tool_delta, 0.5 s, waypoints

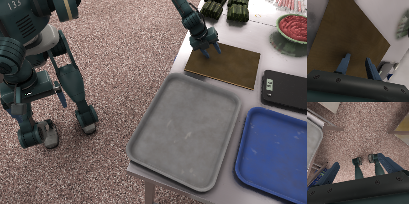R -296 596 377, 0 100 0, -91 0 -42, 110. L 280 800 815, 58 82 -3, 81 -58 -4, 43. Camera 833, 2 83 56, 100 -2 0

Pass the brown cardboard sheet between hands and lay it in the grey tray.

R501498500500500500500 L512463488501500500502
